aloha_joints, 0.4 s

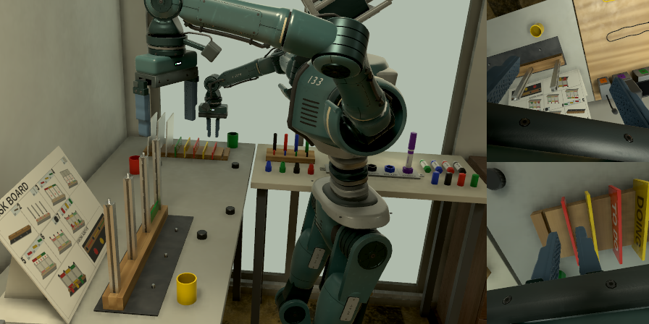R joints 100 97 -124 70 -82 67 -102, 270 -682 108, 0 1 -100, 96 -27 0, 20. L joints 142 41 -133 68 -54 101 151, 496 354 490, 0 0 -100, 70 71 0, 110. Torso joints 489. Base. Camera 538 1233 763, -19 -91 -37, -98 19 3
[2.485, 0.710, -2.321, 1.187, -0.947, 1.757, 2.639, 1.00, 1.740, 1.685, -2.156, 1.229, -1.437, 1.177, -1.779, 0.18, 0.489, 0.000, 0.000, 0.000]

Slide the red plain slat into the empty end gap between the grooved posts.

[2.485, 0.712, -2.322, 1.191, -0.948, 1.754, 2.640, 1.00, 1.703, 1.646, -2.223, 1.172, -1.359, 1.093, -1.825, 0.18, 0.490, 0.000, 0.000, 0.000]
